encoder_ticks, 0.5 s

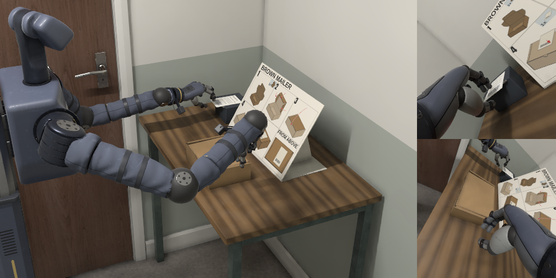R joints 66 31 -51 70 88 -80 -47, 626 -152 142, 0 0 -100, 24 97 0, 20, tips 15 30 124, 23 64 125, 6 64 126, -10 40 66, -21 39 60. L joints 27 30 -14 80 -8 -28 30, 731 385 93, 66 23 -72, -74 1 -67, 26, tips 15 -27 125, 24 -67 125, 6 -67 125, -10 -40 66, -22 -39 59. Torso joints 650. Base. Camera -78 -1608 1140, 33 81 -49, 93 -38 0
2800,2401,1467,2841,3054,1136,1511,20,15,30,124,23,64,125,6,64,126,-10,40,66,-21,39,60,2353,2384,1889,2963,1962,1734,2390,26,15,-27,125,24,-67,125,6,-67,125,-10,-40,66,-22,-39,59,650,0,0,2048

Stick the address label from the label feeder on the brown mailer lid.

2799,2401,1467,2842,3054,1137,1512,20,15,29,124,23,64,124,6,64,126,-10,40,66,-21,39,60,2392,2325,1927,2828,1885,1861,2405,13,15,-33,124,24,-61,125,6,-60,125,-10,-40,66,-21,-39,60,650,0,0,2048
